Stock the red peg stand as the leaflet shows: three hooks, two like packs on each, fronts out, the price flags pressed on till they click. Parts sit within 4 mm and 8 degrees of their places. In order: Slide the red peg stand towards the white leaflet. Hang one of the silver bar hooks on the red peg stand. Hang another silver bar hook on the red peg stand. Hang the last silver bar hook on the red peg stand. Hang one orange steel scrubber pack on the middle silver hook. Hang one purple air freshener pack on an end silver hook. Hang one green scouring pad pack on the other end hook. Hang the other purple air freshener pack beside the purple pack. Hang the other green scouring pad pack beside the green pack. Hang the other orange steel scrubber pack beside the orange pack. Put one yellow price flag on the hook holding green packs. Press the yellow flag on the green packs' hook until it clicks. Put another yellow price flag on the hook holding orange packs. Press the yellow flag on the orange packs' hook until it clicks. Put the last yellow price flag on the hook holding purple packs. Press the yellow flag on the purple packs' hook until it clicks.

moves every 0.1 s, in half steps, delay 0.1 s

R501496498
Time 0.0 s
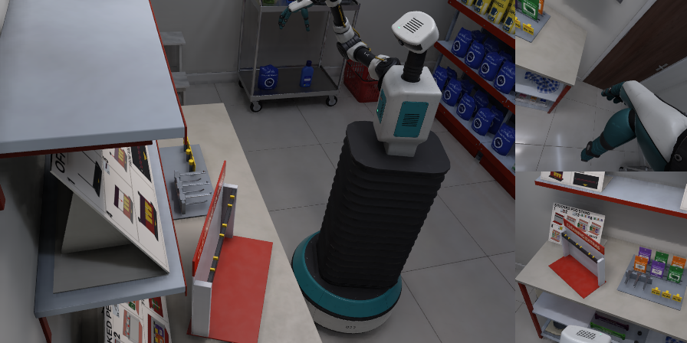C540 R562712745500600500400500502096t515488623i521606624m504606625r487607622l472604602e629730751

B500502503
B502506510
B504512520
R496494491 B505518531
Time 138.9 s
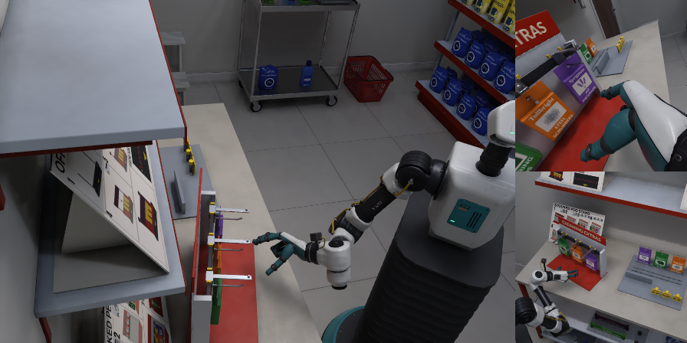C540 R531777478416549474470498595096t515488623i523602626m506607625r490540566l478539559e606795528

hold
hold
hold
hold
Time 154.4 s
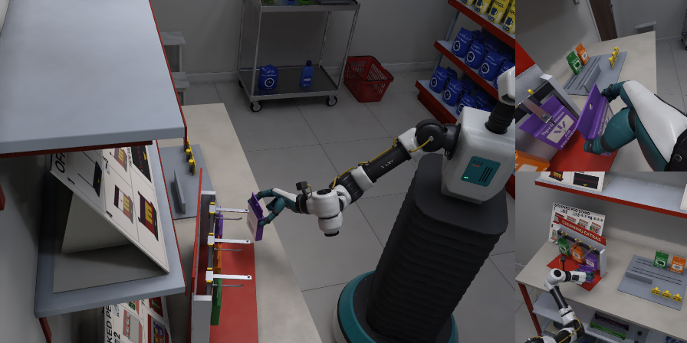C540 R526765509422558476472502596082t514500625i524597626m506597625r490543556l478542551e608776554

R498506453502532501500i500496501
R492500461502528501500i500497501
R490496469500522502500l501499501
R491494480500514500500
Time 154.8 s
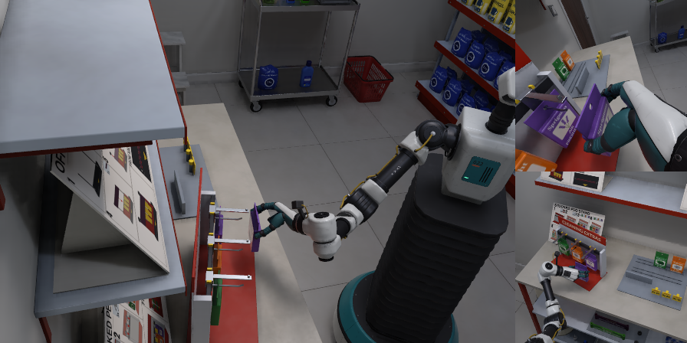C540 R525767500419558495494499600082t515500625i524597626m506597625r490543556l478542551e614770532

R493494487500510500500
R497494495
hold
R502496501498500500500
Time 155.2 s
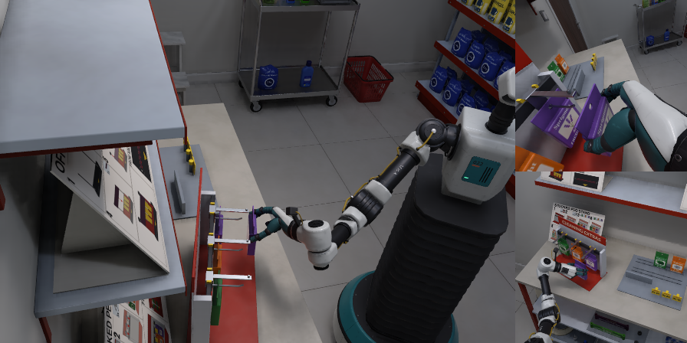C540 R523766497419558502502499600083t515500625i524598626m506597625r490543556l478541552e614764524

hold
hold
R488496503500500502500
R474498504499500504500t501506500m500498500r500500501
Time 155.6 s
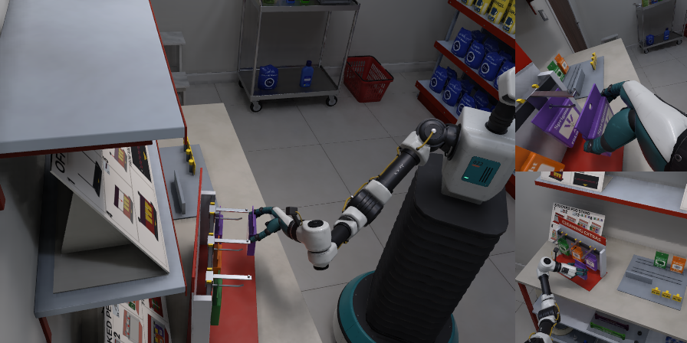C540 R523766497418558502502500600083t515500625i524598626m506597625r490543556l478541552e614764524

R466496505
R469496502
R475496500t501507501
R482498501
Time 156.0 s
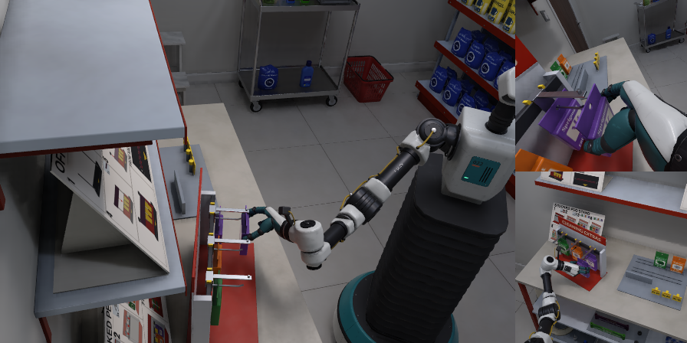C540 R517767497417556502502500600083t515499624i524598626m506597625r490543557l478541552e612760523

R482500503
R480502501
R480502501
R482502501
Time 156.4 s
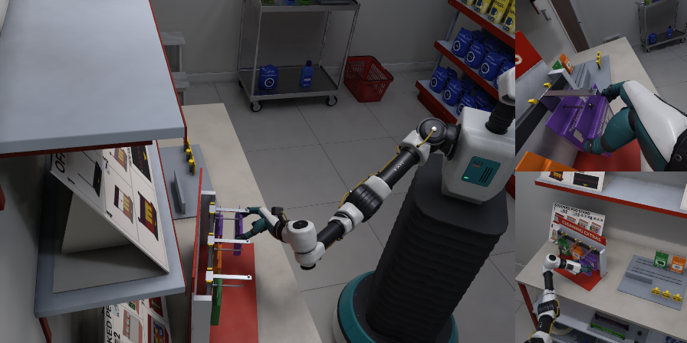C540 R513767497417556502502500600083t515499625i524598626m506597625r490543557l478541552e610756521

R490502501
R498504500
hold
R505500503
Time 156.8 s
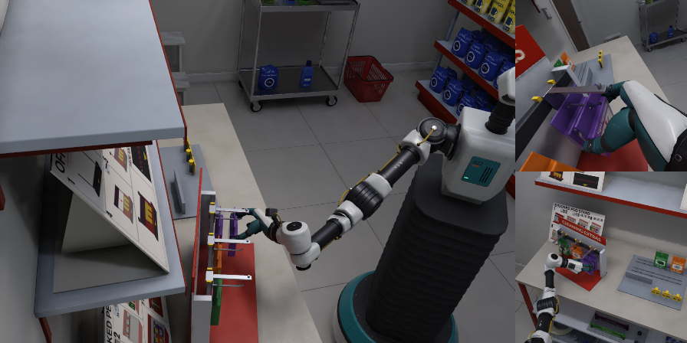C540 R509769496417556502502500600083t516499625i524598626m506597625r490543557l478541552e609752519

hold
Rt498507500
hold
Rt499503500i499498500m500499500
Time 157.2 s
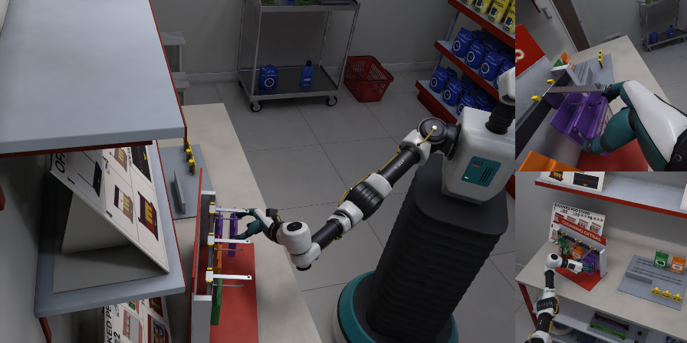C540 R509769496417556501502500600083t517499625i524598626m506597625r490543557l478541552e609752520

Rt500500501i500499500m499500500
Rt500498500i500502500m500502500
Rt500496500m500505500
Rt500490498i500504500m500509500r500500502l500499502
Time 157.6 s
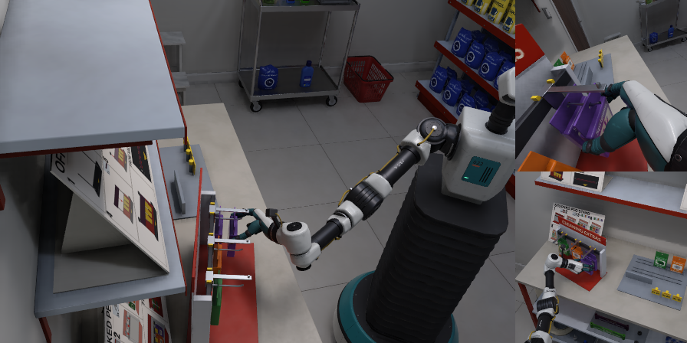C540 R509769496417556501502500600085t517498625i524599626m506597625r490543557l478541552e609752520

Rt499490498i499506498r500498504
Rt499494499i499505499r500500504l500499505
Rr500498505
Rm501501500r500499505
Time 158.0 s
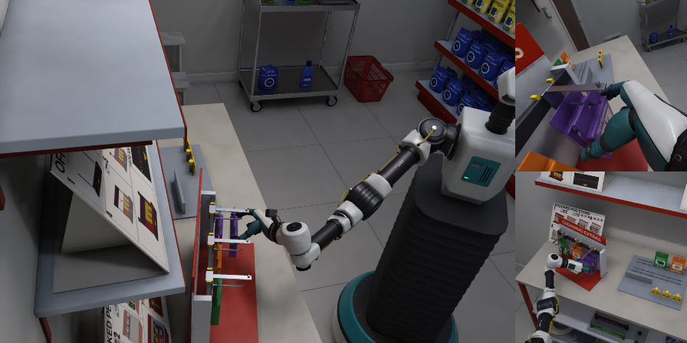C540 R509769496418557501502500600096t516488623i524604625m506605625r490542560l478540554e609752520

Rl500500502
R513496503
R532496502
R553496507l501500501
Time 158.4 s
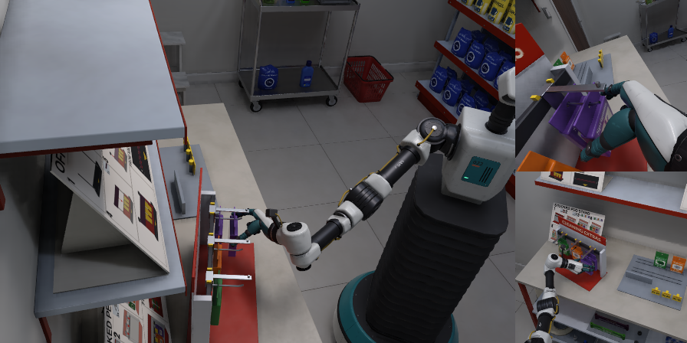C540 R509769497417556501502500600096t516487623i524606624m507606625r490541566l478540558e610753520

R568496516500498500500
R572498525500494500500
R554504548500486500500
R531510575502478500500l500499501
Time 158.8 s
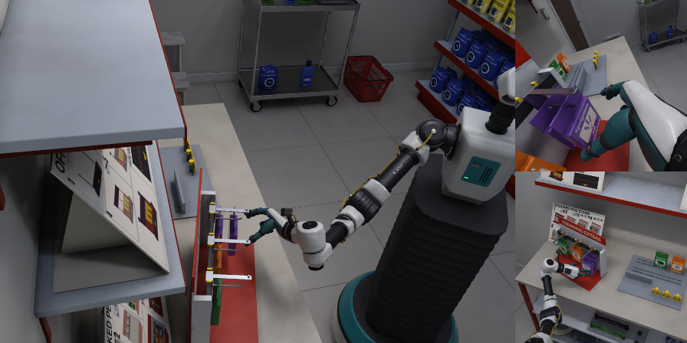C540 R521770499418557500500500600096t516488623i524606624m507606625r490541566l479540559e613767528

R515514591501474498500
R510514588503474497500
R508510572504476499500
R508506554504482499500
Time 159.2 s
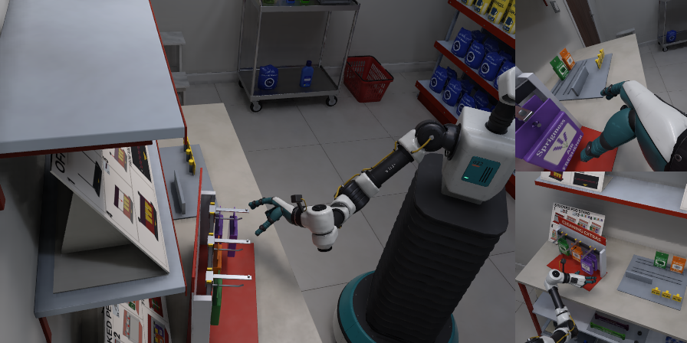C540 R525773514419557487483499599096t516488623i524606624m507606625r490541566l478539560e610778554

R506502532501488498500
R504498516
hold
R502496500
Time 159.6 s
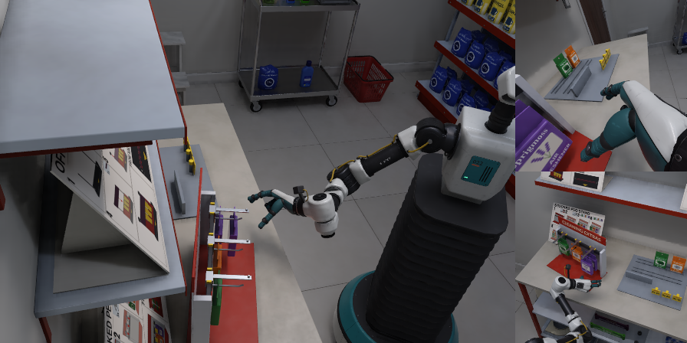C540 R526774521421559480474498596096t516488623i524606624m507606625r490541566l478539560e606776571

hold
hold
hold
hold
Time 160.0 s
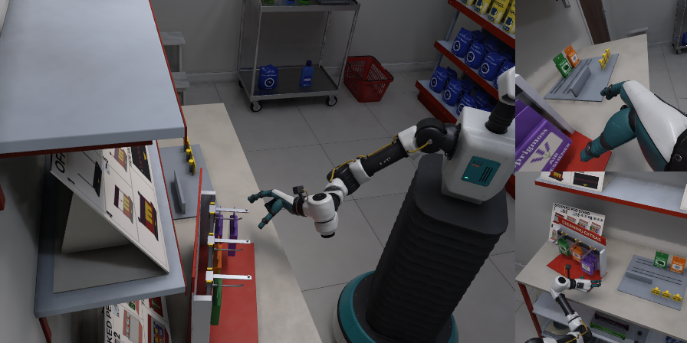C540 R526774521422559480474498597096t516488623i524606624m507606625r490541566l478539560e606776571

B502495497
B505486490
B509474481
R492502502500500500500 B513462472
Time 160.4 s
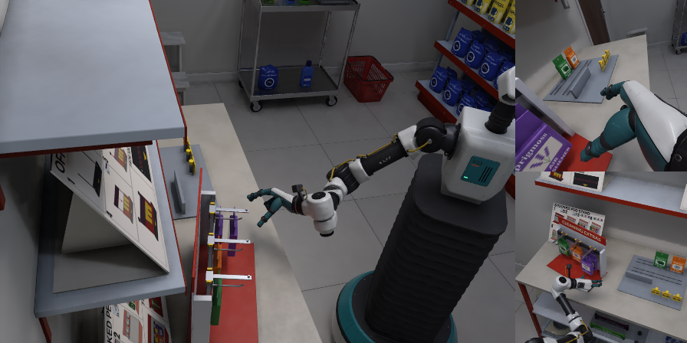C540 R524773523421558481475498597096t516488623i524606624m507606625r490541566l478539560e604776572

B517451465
B519443460
B521439457
B521437455
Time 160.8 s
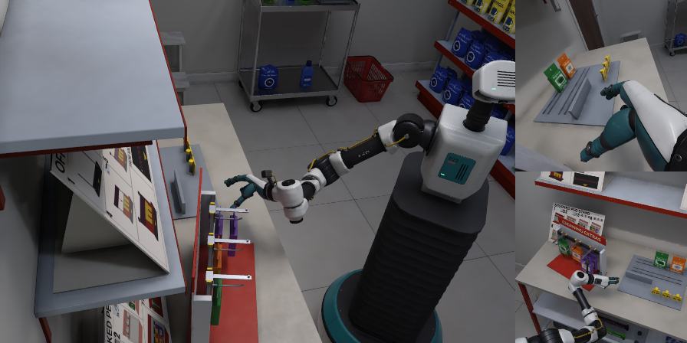C540 R500774542420558489485498599096t516488623i524606624m507606625r490541566l478539560e585776583

B521437454
B519441457
B518446461
B515454467
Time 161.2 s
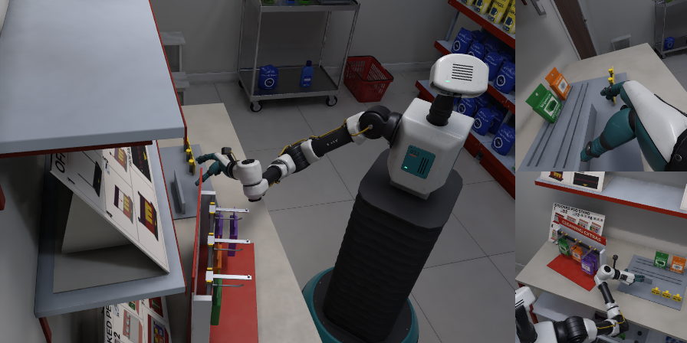C540 R472774570419559499497498600096t516488623i524606624m507606625r490541566l478539560e562776600

B512464474
B509476482
B504489492
R509492496
